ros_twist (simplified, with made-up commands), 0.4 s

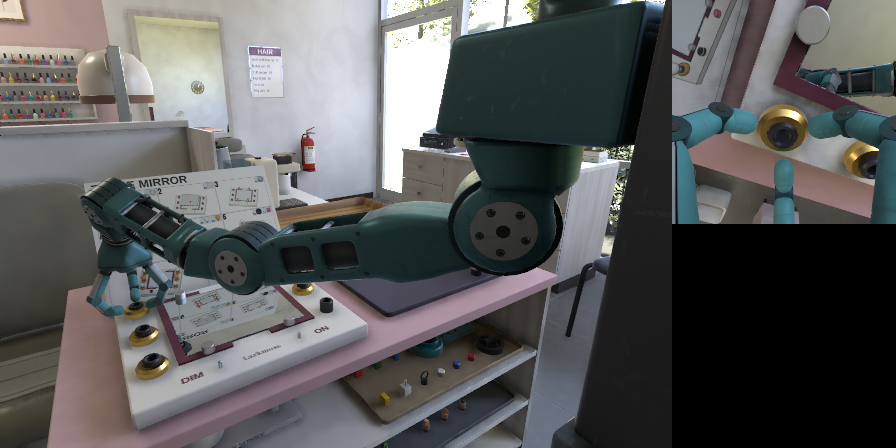R 607 368 47, 1 0 -100, -100 7 -1, 48, tips 0 -35 141, 27 16 137, -27 15 137. Base. Camera -177 359 427, 82 -48 -30, -51 -86 -2

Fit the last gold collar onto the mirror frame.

twist: {linear: {x: 0.002, y: -0.067, z: 0.163}, angular: {x: 0.00, y: 0.02, z: -0.05}}
gripper: {position: 0.087}
thumb: {thumb_x: 0.000, thumb_y: -0.049, thumb_z: 0.026}
index: {index_x: 0.046, index_y: 0.027, index_z: 0.037}
middle: {middle_x: -0.048, middle_y: 0.029, middle_z: 0.039}
cmd_vel: {linear: {x: 0.000, y: 0.000}, angular: {z: 0.000}}
